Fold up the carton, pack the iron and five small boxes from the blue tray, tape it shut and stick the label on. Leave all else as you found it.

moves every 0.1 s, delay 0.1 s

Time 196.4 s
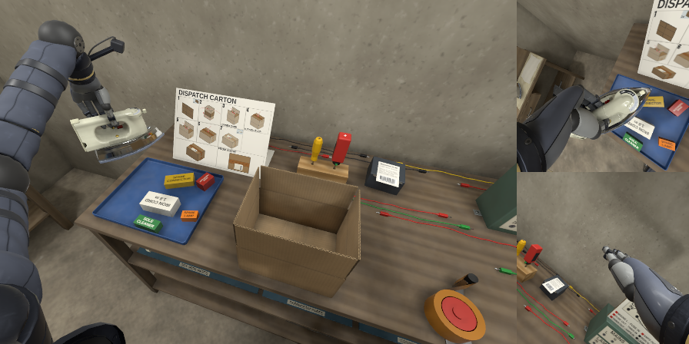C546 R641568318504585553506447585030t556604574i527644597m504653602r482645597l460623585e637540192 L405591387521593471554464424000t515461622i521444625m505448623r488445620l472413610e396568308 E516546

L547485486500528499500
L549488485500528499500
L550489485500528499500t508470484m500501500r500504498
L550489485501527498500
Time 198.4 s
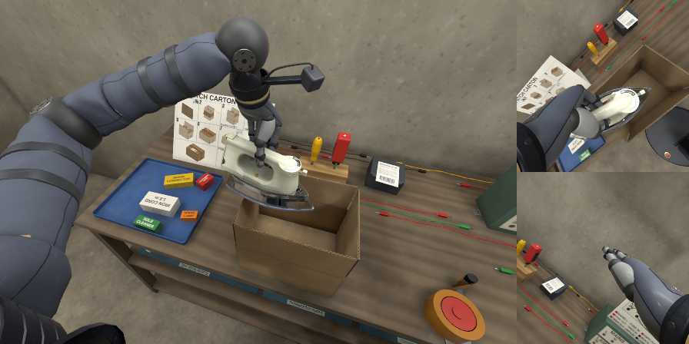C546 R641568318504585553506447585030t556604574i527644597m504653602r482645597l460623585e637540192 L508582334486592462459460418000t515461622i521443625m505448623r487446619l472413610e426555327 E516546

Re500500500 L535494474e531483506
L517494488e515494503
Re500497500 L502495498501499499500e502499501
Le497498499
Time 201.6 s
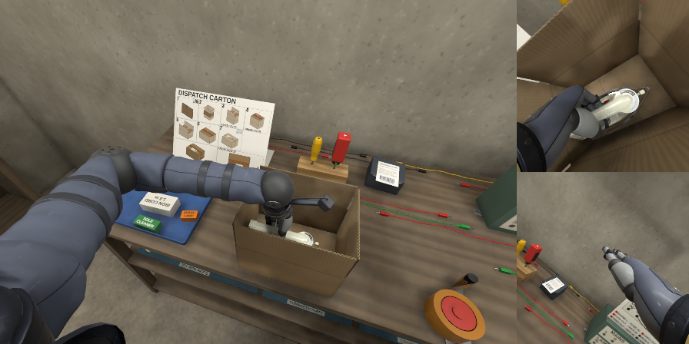C546 R641568318504585553506447585030t556604574i527644597m504653602r482645597l460623585e636540192 L519643323497591459480459411000t515461622i521444624m504449622r488447619l472413610e435579326 E516546

L493507497e494504497
L491502496t505469483i499524489r500503499e492500498
L493501497e494500498
L496503498e497503498
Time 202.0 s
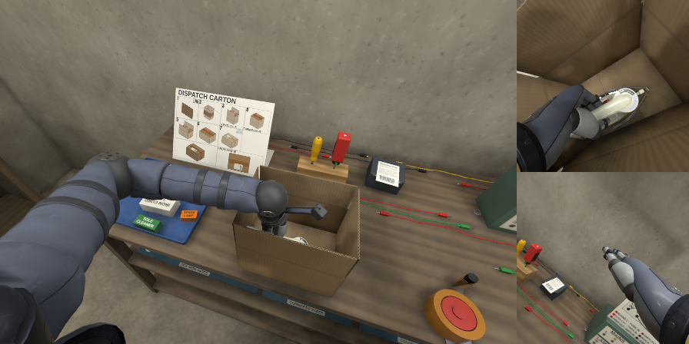C546 R641568318504585553506447585030t556604574i527644597m504653602r482645597l460623585e637540192 L516648322497591459480459411000t515460622i521443625m504449622r488446620l472412610e433582324 E516546

L498501499e499502499
L499499499501500500500e500500500
Le501498501
hold
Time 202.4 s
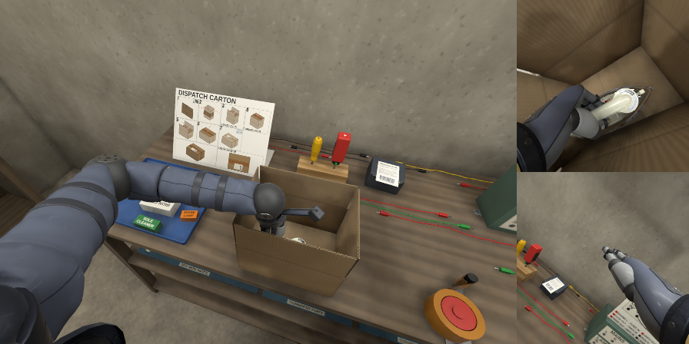C546 R641568318504585553506447585030t556604574i527644597m504653602r482645597l460623585e636540192 L516649322497591459480460411000t515459621i521443625m504449622r488445621l472412610e431583324 E516546

hold
L500502498t504477489i499518493
Lt501492497i499506498m500501499r500501500
L499500497t500501500i499499500m500499500r500499500
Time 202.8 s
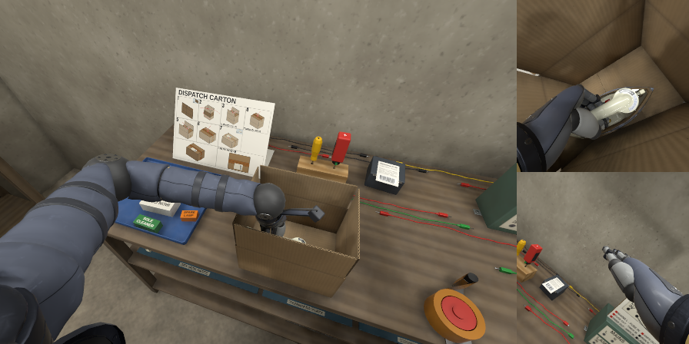C546 R641568318504585553506447585030t556604574i527644597m504653602r482645597l460623585e637540192 L516649322497591460480460411000t515459621i523444625m504449622r488445621l472412610e432582324 E516546

Lt500503500i499498500m500497501r500498500l500498499
Lt500504500i499497500m500496501r500497500l500497499
Lt500504500i500497499m500495500r500496500l500496499
Lt500514502i500488500m500484502r500488500l500488495
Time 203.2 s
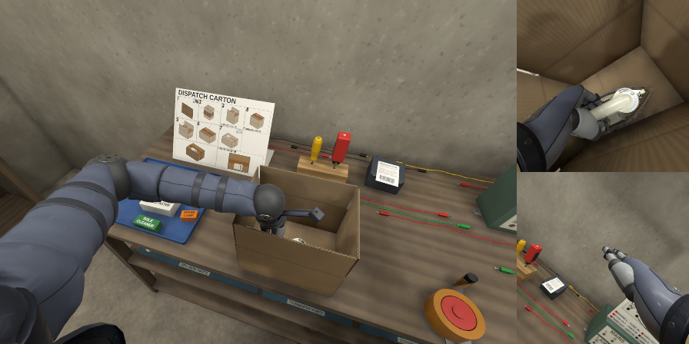C546 R641568318504585553506447585030t556604574i527644597m504653602r482645597l460623585e636540192 L516649322497592460480460411005t515463621i522439625m504446623r488442621l472411609e431583324 E516546

Lt500521502i499478499m500478502r500476500l499486494
Lt500519502i499482500m500481502r500481500l500490495
Li499492500m500489501r500490500
L500500500l501500500
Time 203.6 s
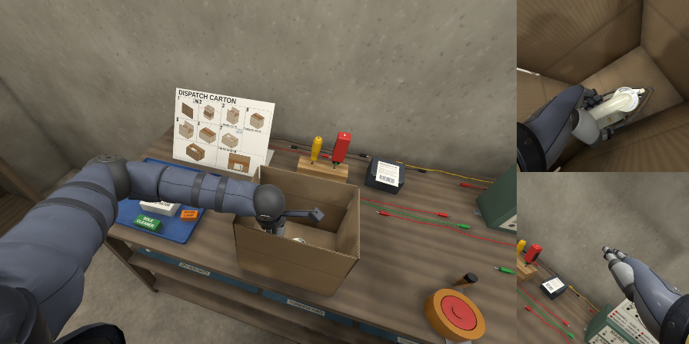C546 R641568318504585553506447585030t556604574i527644597m504653602r482645597l460623585e637540192 L516649322497592460480460410046t514482624i521419625m504424625r488420621l472399604e432583324 E516546

Ll500501500
Lt501501500m500499500l500501501
Ll500503502
Ll500504502
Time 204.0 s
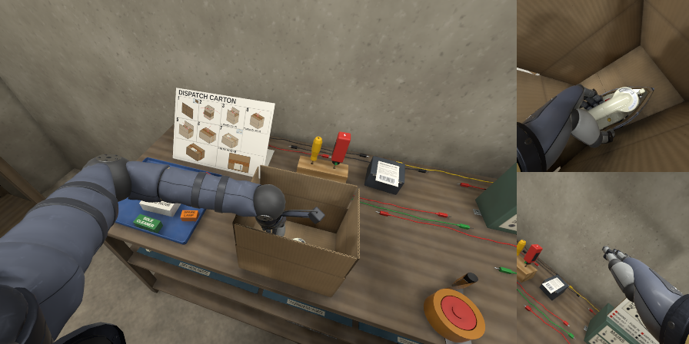C546 R641568318504585553506447585030t556604574i527644597m504653602r482645597l460623585e637540192 L516649322497592460480460410049t515485624i521420625m504421625r488420621l472401605e432583324 E516546

Ll500506503
Ll500505502
Ll500504502
Ll500505501
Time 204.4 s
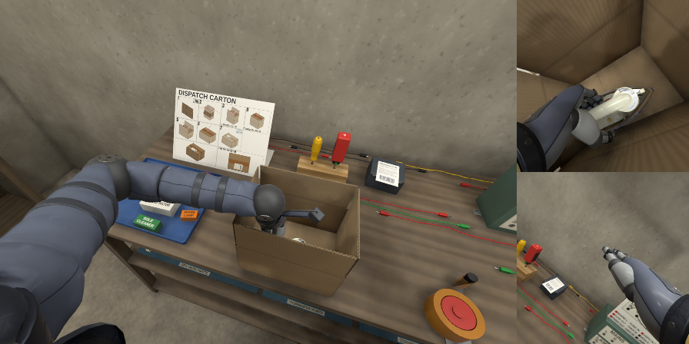C546 R641568318504585553506447585030t556604574i527644597m504653602r482645597l460623585e637540192 L516649322497592460480460410050t515485624i521420625m504421625r488420621l473408608e432583324 E516546

Ll500505501
Ll500507501
Ll499505500
Ll498502499
